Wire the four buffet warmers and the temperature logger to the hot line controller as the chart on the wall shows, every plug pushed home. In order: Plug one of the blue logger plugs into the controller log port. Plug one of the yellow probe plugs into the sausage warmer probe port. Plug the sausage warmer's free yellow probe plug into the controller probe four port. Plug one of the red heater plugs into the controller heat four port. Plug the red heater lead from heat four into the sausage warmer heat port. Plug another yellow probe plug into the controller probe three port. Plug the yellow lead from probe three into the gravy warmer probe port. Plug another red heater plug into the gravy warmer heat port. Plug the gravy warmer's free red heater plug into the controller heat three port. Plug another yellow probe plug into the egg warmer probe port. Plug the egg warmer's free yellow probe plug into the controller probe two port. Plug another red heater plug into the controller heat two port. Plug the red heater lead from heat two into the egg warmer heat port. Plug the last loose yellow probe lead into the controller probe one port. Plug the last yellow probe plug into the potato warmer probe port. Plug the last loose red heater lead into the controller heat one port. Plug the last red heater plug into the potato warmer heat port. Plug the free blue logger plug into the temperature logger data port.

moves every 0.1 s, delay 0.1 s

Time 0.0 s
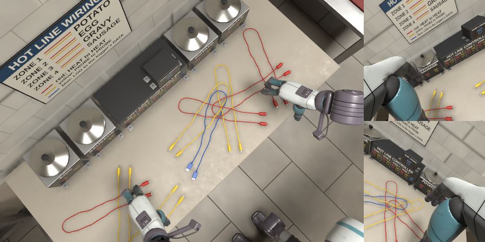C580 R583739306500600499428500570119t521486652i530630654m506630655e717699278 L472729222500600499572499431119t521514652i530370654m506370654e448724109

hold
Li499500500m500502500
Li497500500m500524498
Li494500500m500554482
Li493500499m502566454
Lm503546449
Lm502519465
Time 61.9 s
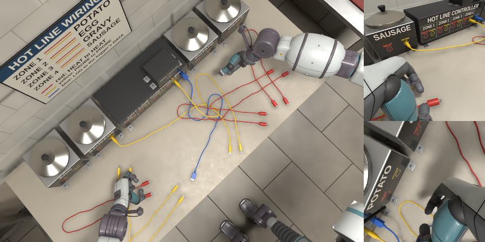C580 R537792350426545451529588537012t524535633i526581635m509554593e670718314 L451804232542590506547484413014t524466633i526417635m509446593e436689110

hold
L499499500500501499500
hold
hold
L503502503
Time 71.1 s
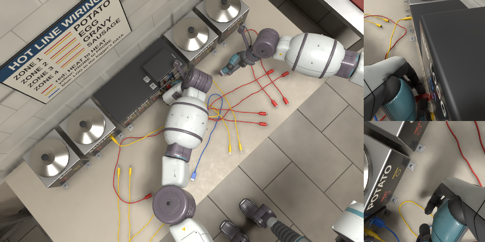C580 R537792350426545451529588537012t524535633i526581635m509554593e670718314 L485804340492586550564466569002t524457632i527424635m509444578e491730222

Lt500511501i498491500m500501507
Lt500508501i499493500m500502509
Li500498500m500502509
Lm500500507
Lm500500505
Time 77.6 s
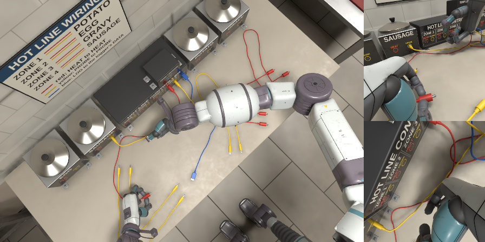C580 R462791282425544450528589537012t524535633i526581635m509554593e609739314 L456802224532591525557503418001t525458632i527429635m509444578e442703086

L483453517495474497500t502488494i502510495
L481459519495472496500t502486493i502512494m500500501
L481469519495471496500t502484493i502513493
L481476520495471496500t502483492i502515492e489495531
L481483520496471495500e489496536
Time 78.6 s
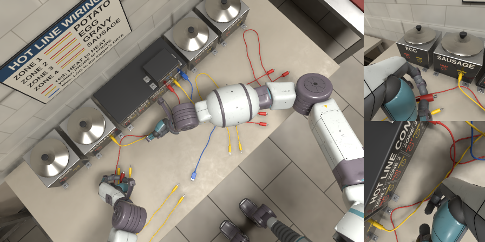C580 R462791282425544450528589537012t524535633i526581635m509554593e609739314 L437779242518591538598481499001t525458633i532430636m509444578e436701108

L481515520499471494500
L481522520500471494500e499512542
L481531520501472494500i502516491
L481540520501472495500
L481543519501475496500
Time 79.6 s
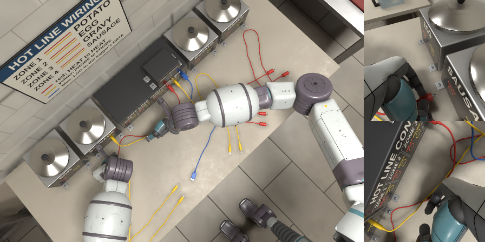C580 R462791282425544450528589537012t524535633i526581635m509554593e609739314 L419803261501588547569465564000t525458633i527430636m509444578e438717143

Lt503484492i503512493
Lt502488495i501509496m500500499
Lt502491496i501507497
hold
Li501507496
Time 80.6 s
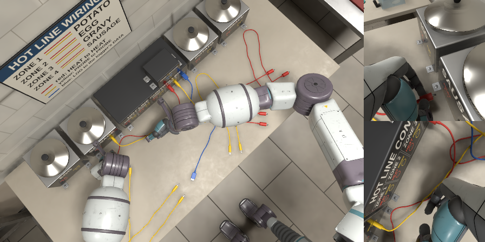C580 R462791282425544450528589537012t524535633i526581635m509554593e609739314 L417804264502590544567466566001t526458633i527429636m509444577e439717147

L491501510
L493500508t501489495i502510495m500500501
L494500505t501491496i502508496
L496500504500499500500
L497500503i501508496
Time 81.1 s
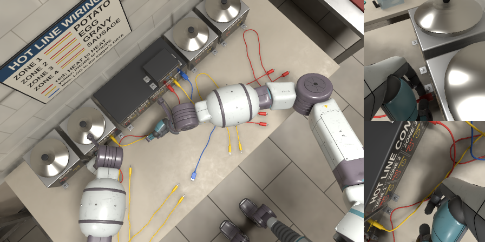C580 R463791282425544450528589537012t524535633i526581635m509554593e609739314 L413804268504591542565466568001t526458633i527429636m509444578e440717154

L497500504t502489495i501510495
L496500504500499501500t502487494i502511494
L495500504t503486493i503513493
L495500504500499500500t504484492i503515492
L495500504t505482491i503516491
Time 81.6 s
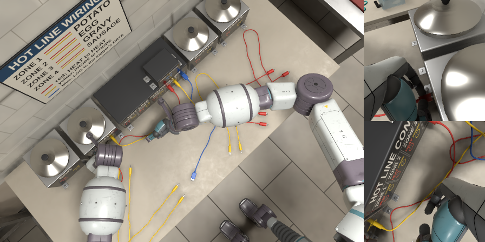C580 R463791282425544450528589537012t524535633i526581635m509554593e609739314 L412804269502591542564466569000t524457633i528429636m509444578e440718155

L495500505500499500500t505482490i503517490
L494500506
L495500506t506482490i500518489
Li504517490
hold
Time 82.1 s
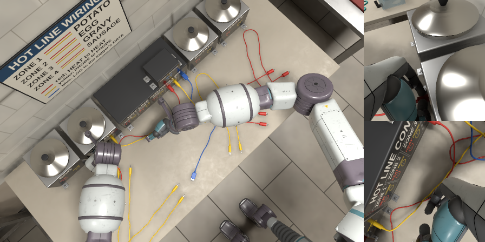C580 R463791282425544450528589537012t524535633i526581635m509554593e609739314 L411803270502591542564466570000t524457632i527429636m509444578e441717157

hold
Lt505486493i503513493
Lt502495498i501505498
Lt500501500i500499500
hold
Lt500501500
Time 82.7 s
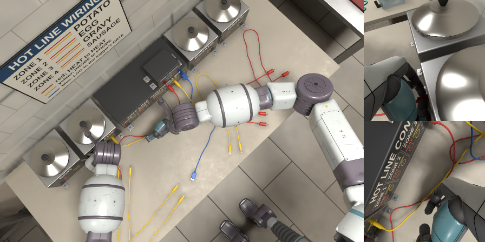C580 R463791282425544450528589537012t524535633i526581635m509554593e609739314 L411803270502591542564466569001t523458633i527428636m509444578e441717157

Lt500501500i500499500
Lt500504500i499497500
Lt501508500i499491499m500501504
Lt501509502i499489499m500502508
Lt500505500i499493499m500502509
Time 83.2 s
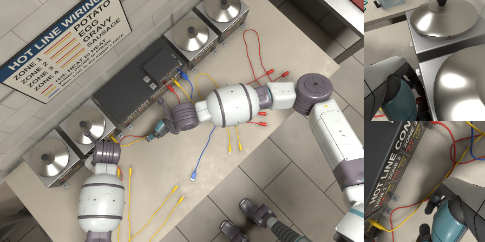C580 R463791282425544450528589537012t524535633i526581635m509554593e609739314 L411804271502591542563466570010t524464633i526421636m509445581e441718157

Lt500501500i500498500m500500509
hold
Lm500499504
L501500500
L502500499
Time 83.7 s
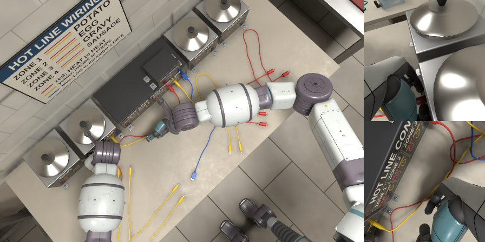C580 R463791282425544450528589537012t524535633i526581635m509554593e609739314 L411804271502591542563466570015t524466633i526417635m509445592e441718157

L502499499
L502497498
L502490494
L503484490
L502482489
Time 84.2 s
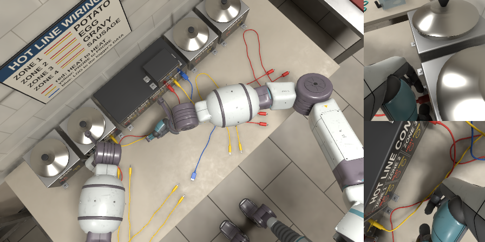C580 R462791282425544450528589537012t524535633i526581635m509554593e609739314 L412802270502591542563466570015t524467633i526417635m509445592e440717156

L502486491
L501492495
hold
hold
hold
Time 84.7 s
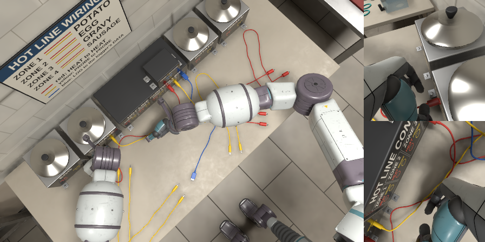C580 R463791282425544450528589537012t524535633i526581635m509554593e609739314 L412796266502591542563466570015t524467633i526417635m509445592e439714151

R507498506 L497500491500496500500t500499500i500502500
R515496514 L494501479499490501500i500502499
R529494526 L490502461498482503500t501494499i501506498m500500498e496497481
R539493535 L490503450497476504500t501500500i500501500m500500501
R548494543 L494503446496471504500t500497499i500503499m500500499
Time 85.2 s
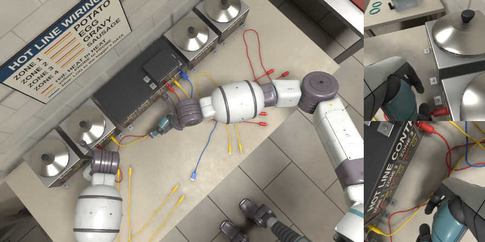C580 R468790287425544450528589537012t524535633i526581635m509554593e615737315 L410797258495591541554468578011t524465633i526420634m509445592e438714147

R550495545e551483507 L504505451495469503500t500501501i500498501m500500501
R550497546e550482505 L518505463494467503500i500498501
R549498547 L529505474493465502500
R550500547500500499500 L542506486492464501500e504502528
R550501547 L550505494492464501500e503489538
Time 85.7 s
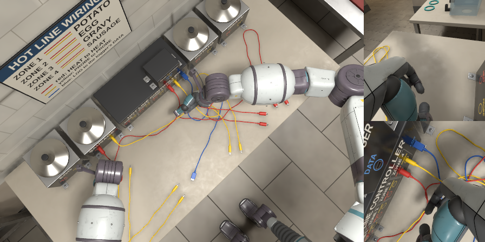C580 R493788309425544451528589537012t524535633i526581635m509554593e641729318 L413799235471592524507477597011t524464633i526419635m509445592e438717142

R550503547 L557503502492465500500e504479546
R550506545 L562504507492466498500e506476549
R548506544 L564504513492468497500e509474552
R544507540 L566504517493469497500e512488547
R534506532 L567503521494470496500e514506538
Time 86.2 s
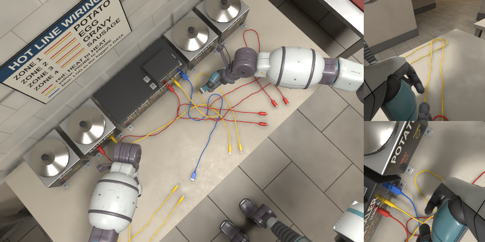C580 R518790333425545451529588537012t524535633i526581635m509554593e661722316 L441801234464593493451488586011t524464633i526419635m509445592e440708163

R522504521 L568503524495472496500e515517531
R510503509 L567504526496475495500e515520528
L566504528496477495500
R500500500 L565504529497478496500
L565503531497479496500
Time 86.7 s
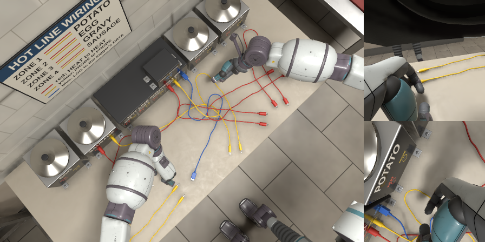C580 R529792342425545450529588537012t524535633i526581635m509554593e666720314 L475802244477593470417497555011t524464633i526419635m509445592e448714179

L564503533498481496500
L564502535499483496500
L563502536500485497500
L562502537500486497500e524521526
L562502538500487497500
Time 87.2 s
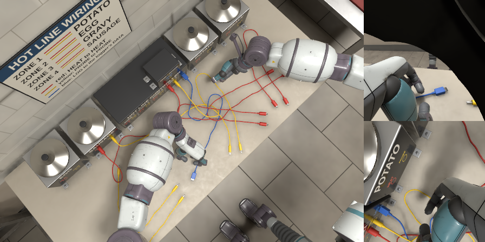C580 R529792342425545451529588537012t524535633i526581635m509554593e667720314 L511803262493592461403503524011t524464633i526419635m509445592e460724195

L561502538500487496500
L560501537500487497500
L555502533500488497500
L543501526501490498500
L529501517501493498500
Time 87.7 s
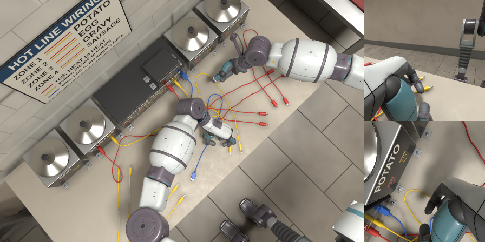C580 R529792342425545451529588537012t524535633i526581635m509554593e667720314 L538804278504591458400507505011t524464633i526419635m509445592e472730206

L515500509
hold
hold
hold
hold
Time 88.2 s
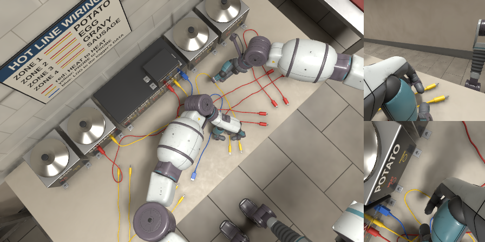C580 R529792342425545451529588537012t524535633i526581635m509554593e667720314 L546804282508591459400509499011t524464633i526419635m509445592e475732209

hold
hold
R501500501
hold
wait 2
L501503495500500498500
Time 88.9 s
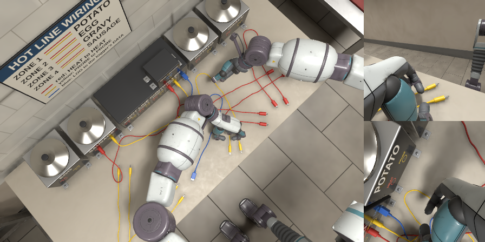C580 R529792343425545451529588537012t524535633i526581635m509554593e667720314 L546804282509591459400509499011t524464633i526419635m509445592e475732209

L503506490500501496500
L506512483500501494500
L507515480500501492500t500498500i500502500
L506518483500501493500t499495500i500505500
L504516489500501495500
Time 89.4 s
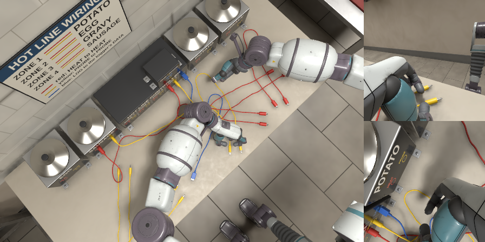C580 R529792343425545451529588537012t524535633i526581635m509554593e667720314 L549809275516590459402518500010t524463633i526420635m509445592e473738204

R500500500 L502512496t500497500i500504500
L501509499t500500499i500502499
Lt500495497i501507497m500500497
Lt500489495i502511494m500501496
Lt500489496i502510496m500500496
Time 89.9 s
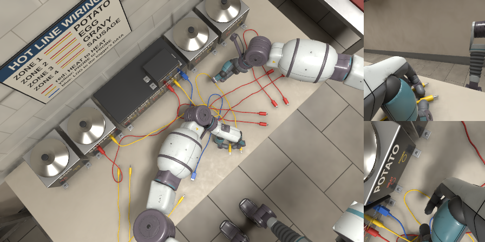C580 R529792342425545451529588537012t524535633i526581635m509554593e667720314 L550813274518590460402520501001t525458631i527428633m509445591e474741202

Lt498502502i499495502m500500503
Lt498502502i499494503m500500503
L500505499499500500500t498502502m500500504
L498505499499500501500t498502502i500498501
L494506499499500504500t497502502i500501500
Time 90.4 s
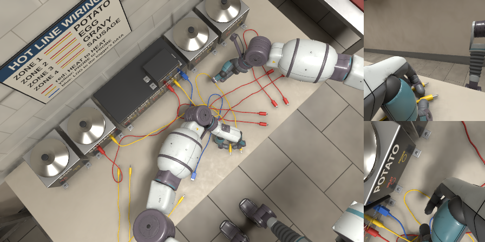C580 R529792342425545451529588537012t524535633i526581635m509554593e667720314 L550813274517590459402519501002t525457632i527424636m509446592e474741202

L491507499500500507500t497502503i500501500
L490507499500500509500t498499502i500504500
L490506499500500507500t499499502i500502500
L492505500500500505500t500502501i501504498m500500499
L494506500t501495498i502510495m500500496
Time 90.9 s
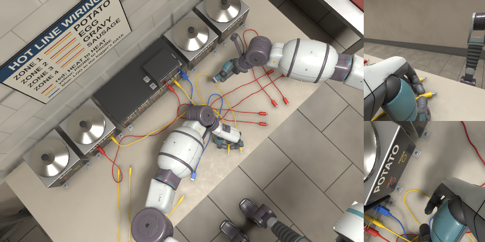C580 R529792342425545451529588537012t524535633i526581635m509554593e667720314 L546814274506591460400507501000t525451631i526425636m509446593e473737204

Lt501489494i503516491
Lt501487493i503517491m500500496
L498503499t501487494i503517492m500500496
L498501499m500500496
L497496500499500500500m500500496
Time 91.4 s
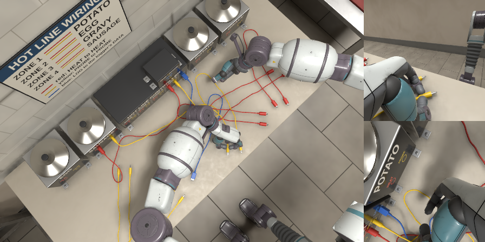C580 R529792342425545451529588537012t524535633i526581635m509554593e667720314 L545814274504591460400505501000t525451631i527426634m509446587e472736204

L497490500
L496485503500504501500t502488493i503513493m500500496
L493485507501510502500t501491495i502509495m500500496
L489489511501518503500t500494496i501506497
L485494515501524504500m500499497
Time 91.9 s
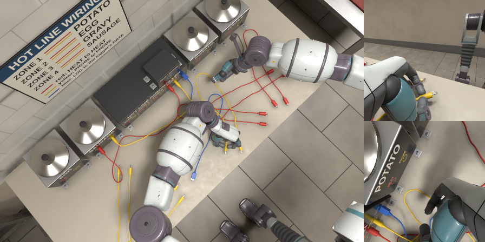C580 R529792342425545451529588537012t524535633i526581635m509554593e667720314 L542808275499592460401504510000t525452632i528427635m509445581e472732206

L482496517501527505500t501492495i501508496e530495530
L480496518501528505500t502490494i502510495e531496528
L480498516502529505500t502488493i502511494
L479496517503530505500t502486492i502513493e524486524
L480496516504530505500t503485491i503514492e521493517
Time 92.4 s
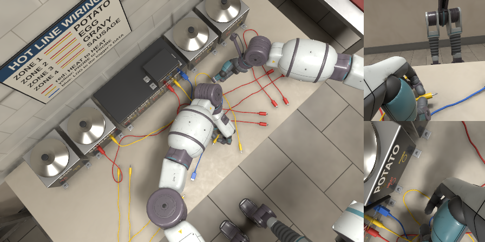C580 R529792343425545451529588537012t524535633i526581635m509554593e667720314 L532806284477592469416497555000t524452632i527427635m509444578e485728219

L479497516504529505500e516494513
L479496516504529504500t503483491i503516492
L477497515504529504500
L478497515505529503500e502494503
L477497515505529503500e497496499
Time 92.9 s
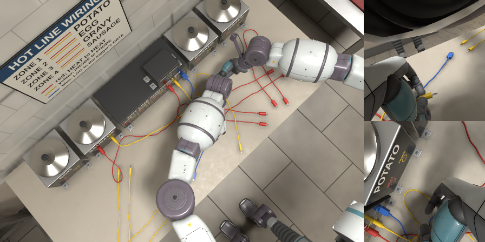C580 R529792343425545451529588537012t524535633i526581635m509554593e667720314 L520805293462592492454488588000t525452632i527428635m509444578e492723226

L477498515505529502500e492498496
L476496515505529501500e488496494
L476497515505529500500e485494491
L476497515506529500500e482497488
L475498515506529500500e480499485
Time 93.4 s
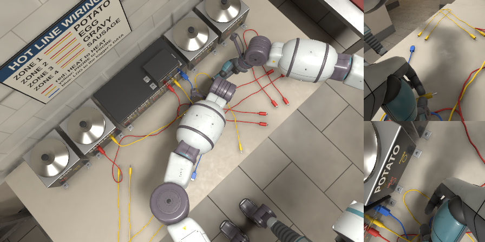C580 R529792343425545451529588537012t524535633i526581635m509554593e667720314 L508803302465591520501480598000t525452632i527428635m509444578e488721224

L475498515505529499500e478500483
L474496516505529499500e476492483
L474497516505529498500e474488482
L474496517505529498500t503483489
L474497517504528497500e477491480
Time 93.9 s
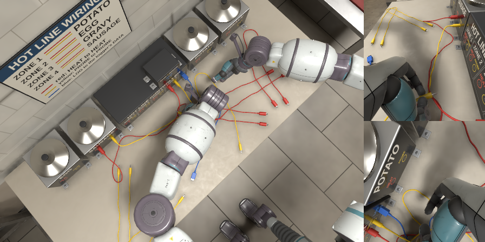C580 R529792343425545451529588537012t524535633i526581635m509554593e667720314 L497802311483590541547471583000t525452632i527428635m509444578e477718216

L475499517504523497500e482499482
L476502518503517498500
L481504516502510499500
L487504512
L493503507
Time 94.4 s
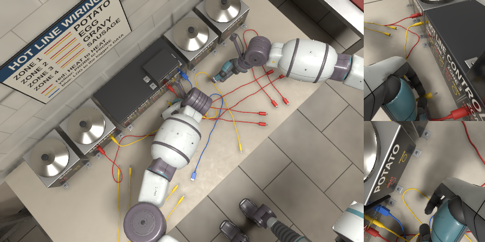C580 R529792343425545451529588537012t524535633i526581635m509554593e667720314 L486802321500589546569466564000t525452632i527428635m509444578e471716210

Lt503484490i503513493
Lt502488493i502510496m500499499
Lt501492495i500506498
hold
L499500503
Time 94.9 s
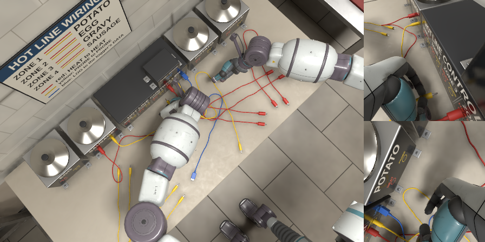C580 R529792342425545451529588537012t524535633i526581635m509554593e667720314 L485803321500588547569466564000t525452632i527427636m509444577e471716211

L498501505m500500501
L497501509500499499500
L494502512
L492501513
L491501511500499500500
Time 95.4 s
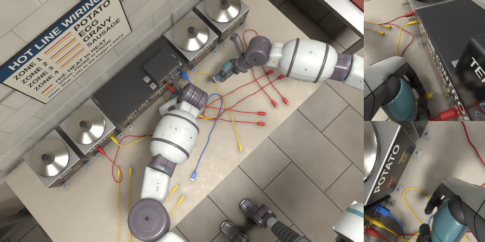C580 R529792342425545451529588537012t524535633i526581635m509554593e667720314 L483803325500588547568465565000t525452632i527427636m509443578e473717213

L492500509
L493500507
L495500506500499500500
L495499505501498500500
L496499505t503490494i501508497m500501500
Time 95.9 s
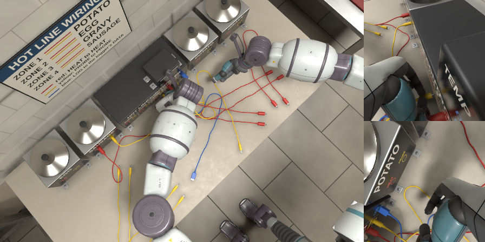C580 R529792342425545451529588537012t524535633i526581635m509554593e667720314 L480803329500588547567466566000t524452632i527427636m509443578e476717215

L496500504500499500500t503488493i502510496
L496501503500499501500t503486492i502511495
L497500502t504485490i503513493
Lt505483489i503515492
Lt505482489i503516492
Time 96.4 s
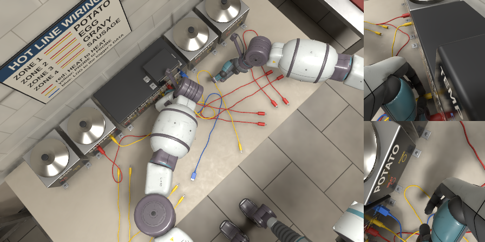C580 R529792342425545451529588537012t524535633i526581635m509554593e667720314 L479803330498588547566466567000t524452632i527427636m509444578e477717216

Lt504483489i502515492
Lt502492496i501508497
Lt501500500i501500500
L499501501t501501500
L501501501i500499500
L504502498500499499500t500501500i500499500
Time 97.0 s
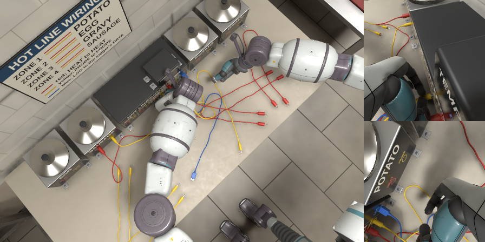C580 R529792342425545451529588537012t524535633i526581635m509554593e667720314 L479803330498588547566466567000t524453632i528427636m509444578e477717216

L506501494500497499500t500502501i499500500m500501503
L507502491500495500500t500496499i500507497m500501513
L508501489500494501500t501492497i501510495m500501508
L506502491500495500500m500499500
Lm500500496
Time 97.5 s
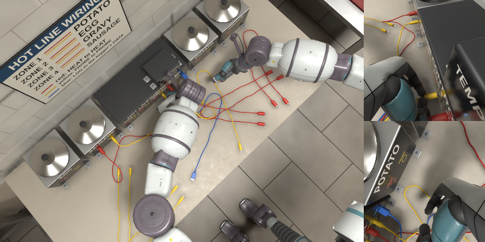C580 R529792342425545451529588537012t524535633i526581635m509554593e667720314 L482804327495588547562465570000t524453633i527429635m509446588e476718216

L500500498t501491496i501507497m500500496
L500499499499499500500t501490495i501507497m500500496
Li501507497
L500498500t502492496i501506498m500499497
L498498502i501507497
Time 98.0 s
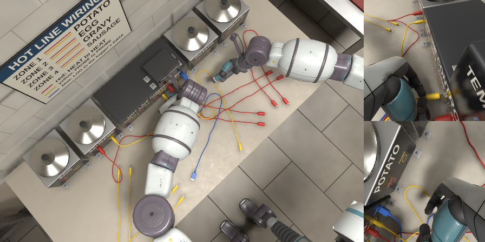C580 R529792343425545451529588537012t524535633i526581635m509554593e667720314 L482804326494588547560466573000t524451633i528431634m509445581e477718216

L495497504i501506498
L493497506t502491495i501507497m500500499
L492498508t502489494i502509496
L490498509t502487493i502511494
L490499510t503487493i503512494e504505502
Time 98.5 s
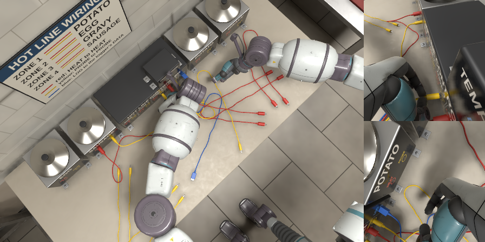C580 R529792342425545451529588537012t524535633i526581635m509554593e667720314 L482803326494589546559466573000t524451633i527431634m509444579e477718216

L491499508t502490494i502510495m500500501e502506500
L494500504t502501498i500501498m500501507
L497498502t500511499i497492500
L500500499t501514501i498489501m499502510
L501501498t501514502i498489502m499499508
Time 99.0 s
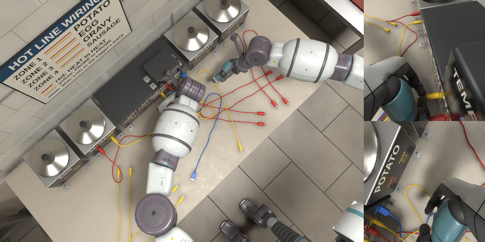C580 R529792343425545451529588537012t524535633i526581635m509554593e667720315 L481803328494588547559466573000t523453632i527429634m509446584e478720216

L502501498t500507501i499495501m500499506
Lt500501500m500499503
hold
hold
R499500496502497499500 L500498499
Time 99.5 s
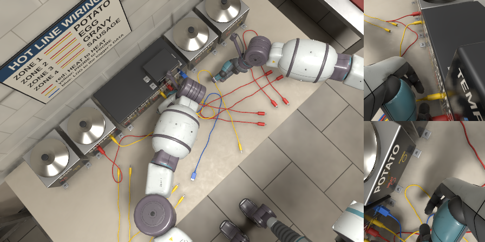C580 R529792342425545451529588537012t524535633i526581635m509554593e667720315 L481803327494588547560466573012t524465633i526419635m508445593e477720216

R497501490503493498500 L501494496
R494501479506486497500 L503488491501501499500
R492502468510478495500 L505482485503502498500
R489501459513472495500 L506478479507504493500
R488501455515469496500 L506476473512508487500
